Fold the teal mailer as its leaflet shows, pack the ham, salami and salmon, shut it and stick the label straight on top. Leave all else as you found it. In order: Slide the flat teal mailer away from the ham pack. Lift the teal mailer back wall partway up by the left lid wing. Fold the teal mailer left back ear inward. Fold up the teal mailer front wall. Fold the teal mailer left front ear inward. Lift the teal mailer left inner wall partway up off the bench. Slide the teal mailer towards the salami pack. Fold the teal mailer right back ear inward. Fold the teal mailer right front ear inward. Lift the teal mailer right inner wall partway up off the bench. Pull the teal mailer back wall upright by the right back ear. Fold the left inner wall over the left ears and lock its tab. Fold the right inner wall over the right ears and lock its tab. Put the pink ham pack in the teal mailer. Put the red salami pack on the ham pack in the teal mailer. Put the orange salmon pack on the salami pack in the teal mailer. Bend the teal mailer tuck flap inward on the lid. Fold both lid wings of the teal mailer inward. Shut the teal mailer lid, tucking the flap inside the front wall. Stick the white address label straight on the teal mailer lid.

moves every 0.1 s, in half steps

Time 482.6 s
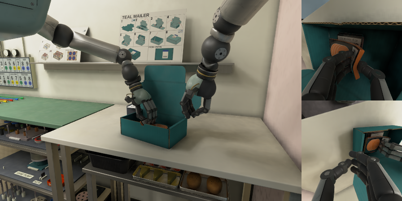C513 R536545403486591540418467546000t500491645i523503646m500506647r477502646e556446308 L497566438535590475426543552006t500515646i523493647m500491648r477494647e402472455

L494498500518500527500t500514499i500484499m500486498r500483499
L493496501518500524500t500513500i500484500m500485500r500482500
L492496503517500523500t500507499i500490500m500490500r500488500
L492496503515500521500
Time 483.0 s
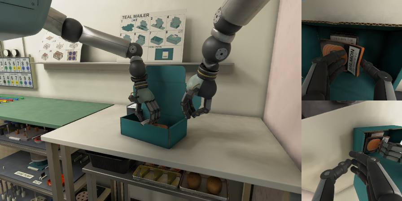C513 R536545403485591540418467546000t500491645i523503646m500506647r477502646e556446308 L496566439517598488420521556036t500529645i523475646m500475647r477475646e413468451

L494496503514500520500r500498500
L494498500511498517500
L494498500508500511500t500499500
L493498501507500510500
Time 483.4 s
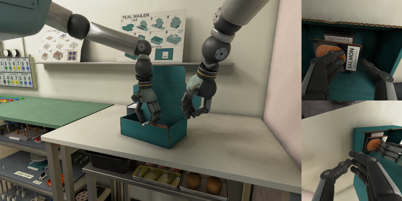C513 R536545403485591540418467546000t500491645i523503646m500506647r477502646e556446308 L495566440505600496418506557039t500529644i523473646m500473647r477473646e422465446

L493494501506500509500
L494482500503500506500
L496470499503500503500
L499454499e507472504
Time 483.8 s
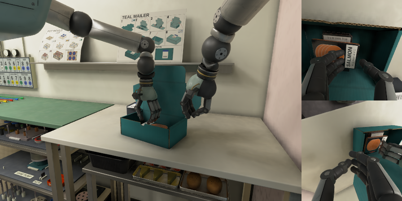C513 R536545403485591540418467546000t500491645i523503646m500506647r477502646e556446308 L494563440501600500418501557038t500528644i523473646m500473647r477473646e425463445

L497448500501500501500e506458506
L496464499e510468501
L496486499
hold
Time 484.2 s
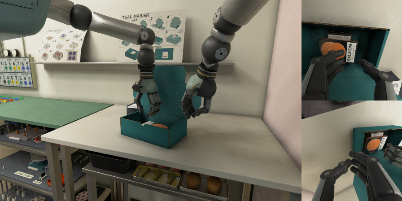C513 R536545403486591540418467546000t500491645i523503646m500506647r477502646e556446308 L494556440500600500418500557038t500528644i523473646m500473647r477473646e425457446

hold
R487498507499500499500 L496468501t500503500i500498500m500498500r500498500e503472503
R474500514 L493434501499500499500t500506500i500494500m500494500r500494500e500438511
R469500517499500499500 L490420507496496496500t500509500i500491500m500491500r500491500e484424518
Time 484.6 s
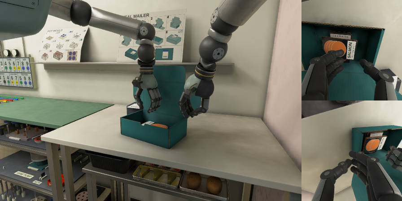C513 R534546405486591539418467546000t500491645i523503646m500506647r477502646e556445311 L494549441500600500418500557042t500530644i523471646m500471647r477471646e425450448

R470502515499502496500 L486424511489492491500t500511500i500489500m500489500r500489500e467434527
R473502515 L482426515479484482500t500512500i500489500m500489500r500489500e433458544
R473504515499500499500e498504530 L480428520472476474500e404484556
R473510515499500499500 L477430523466474469500
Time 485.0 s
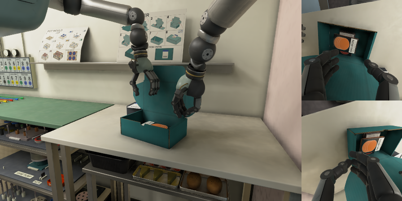C513 R528546408488591539417469547000t500491645i523503646m500506647r477502646e556446317 L492533444514598487413518546066t500542644i523459646m500459647r477459647e410440457

R473514513 L477432520465474470500
R479514513500500497500 L480426520465472470500
R484522507 L479432515466474469500
R490524504499502499500 L479432515466474469500
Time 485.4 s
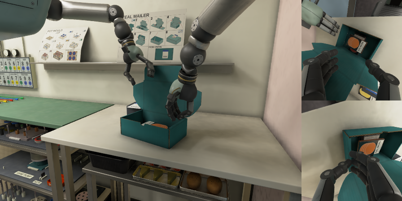C513 R524551411489592538417470548000t500491645i523503646m500506647r477502646e555449322 L488517448540586469414547519069t500544644i523457646m500457647r477457646e384444465

R493526501499502499500 L482434518466472469500
R494520500 L491442528466472469500
R497514500 L504454538465474470500
R500512497 L520474551465474470500
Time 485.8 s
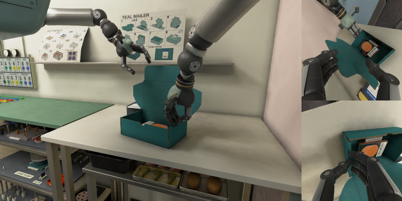C513 R523555412490592537417471548000t500491645i523502646m500506647r477502646e555451324 L487504454565565460426566487070t500544644i523457646m500457647r477457646e366452465

R501514496i500498500m500496499 L532498555466474469500
R501518496499500499500 L535526552466472469500
R501520496 L531546540469474472500
R501520496t500508497i500496500m500493497r500497498 L520562520482484482500
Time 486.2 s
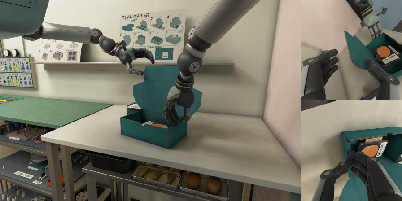C513 R523556412490592537417471549000t500492644i523502645m500506648r477502646e555452325 L493506464582541461444573460070t500544644i523457646m500457647r477457646e362467462

Rt500508497r500496498 L511568503t500497500i500502500m500502500r500502500
Rt500509496i500495499 L508560497503500497500t500494500i500505500m500505500r500505500
Rt500505498i500497500m500494498r500499500 L506546497508502497500t500491500i500509500m500509500r500509500
Rt500504499m500495498r500501501 L503526497517506494500t500489500i500511500m500511500r500511500
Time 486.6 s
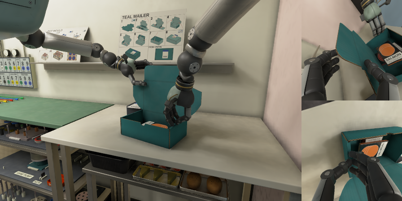C513 R523556412490592537418471549000t500493644i523502645m500506647r477499645e555452325 L496519466586534463451575455064t500541644i523460646m500460647r477460646e365474460

L503506497526510489500t500488500i500512500m500511500r500511500
L501494493531512486500t500501500i500512500m500511500r500511500
L499492487535514485500i500499500m500512500r500512500
Ri500497500 L497494486541516482500t500503500m500512500r500512500
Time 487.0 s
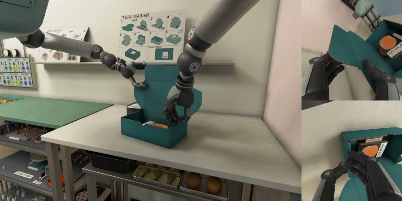C513 R523556412490592537418471549000t500493644i523502645m500506648r477500645e555452325 L496521465586534463455586474046t500537645i523469647m500473647r477473647e364473460

L494498486544518482500t500496500i500502500m500500499r500499500e493482507
L493500487547518482500t500489499i500507499m500499499r500499499
L493502487550518482500t500483496i500510498m500501498r500501498
L490504490551516480500t500482496i500511498m500504498r500505498
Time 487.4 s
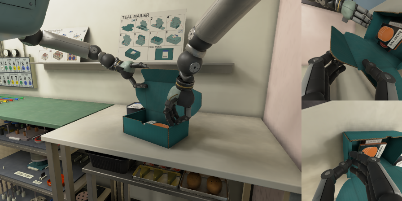C513 R523556413490592537418471549000t500493644i523504646m500506648r477500646e555452325 L494521460586534462468594512039t500535645i523469646m500479646r477478646e362471461

L492506491551514480500t500482496i500511499m500505499r500505499
L492506491552508482500i500512498m500505499r500505499
L494506491554500483500t500487497i500513498m500505500r500505500
L494510491551496486500t500489497i500513498m500505500r500505500
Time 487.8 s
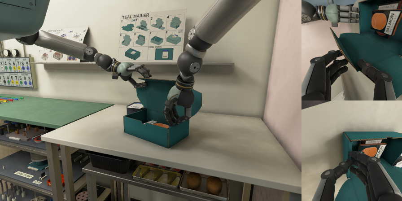C513 R523556413490592537418471549000t500493644i523504646m500506648r477500646e555452325 L493523459589535471482586547021t500523643i523473646m500484644r477485644e358470460

L494510494545496489500t500490498i500513498m500505500r500505500
L497508497528498494500t500492498i500513497m500505499r500505499
Lt500494498i500514497m500505499r500505499
Lt500495499i500515497m500504500
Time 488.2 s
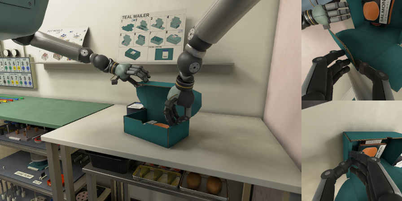C513 R523556413490592538418471549000t500493644i523504646m500506648r477500646e555452325 L492524458591535480485575564008t500515641i523476647m500489644r477490644e355471460

Lt500495499m500504500r500503500
Lt500494499r500503500
L499508499506500500500t500493498i500515496m500505499r500503500
L499512499517498497500m500506499e500498500
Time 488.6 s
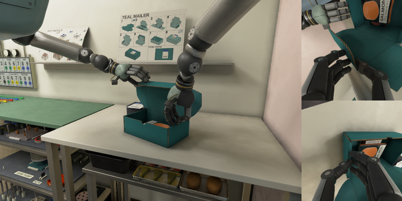C513 R523556413490592537418471549000t500493644i523504646m500506648r477500646e555452325 L492524458592535480486574566006t500514642i523478648m500490645r477494644e355471460

L497514497527496496500t500493498i500515496r500502500
L497516500528498497500t500494498i500513496r500501500
L499516501524502499500t500496499i500512497m500505498r500499500
L499514504516500501500t500498499i500511497m500505498
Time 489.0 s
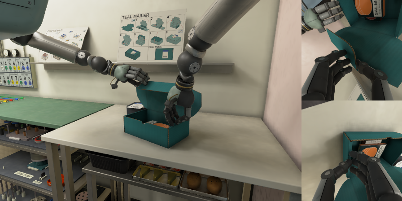C513 R523556413490592538418471549000t500493644i523504646m500506648r477500646e555452325 L492525458593534487488562577006t500513642i523479648m500489646r477495644e354471459

L499510504503500506500t500499500i500507498m500504499
L500504503487500507500t500499500i500502499m500501500r500501500
L501500501475500508500t500501500i500500499m500501500r500501500
L501496499467502510500m500499500r500499500
